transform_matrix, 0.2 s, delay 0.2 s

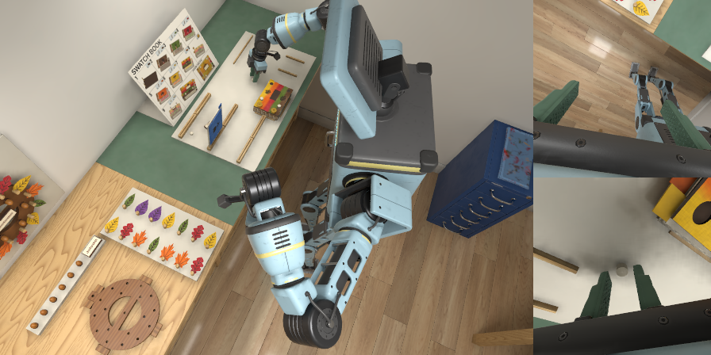R 438 -528 835, 14 8 -99, -50 86 0, 31. L 283 319 1229, 0 0 -100, 0 -100 0, 110. Base. Camera 260 647 2120, 2 -46 -89, -98 -16 6
right matrix: -0.852 -0.503 0.144 0.438 -0.496 0.864 0.083 -0.528 -0.167 -0.001 -0.986 0.835; gripper: 0.031
left matrix: 1.000 0.000 -0.005 0.283 0.000 -1.000 -0.002 0.319 -0.005 0.002 -1.000 1.229; gripper: 0.110
base: 0.000 0.000 0.000

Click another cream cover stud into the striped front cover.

right matrix: -0.852 -0.503 0.146 0.438 -0.497 0.864 0.083 -0.528 -0.168 -0.001 -0.986 0.826
left matrix: 1.000 0.000 -0.004 0.283 0.000 -1.000 -0.002 0.320 -0.004 0.002 -1.000 1.229
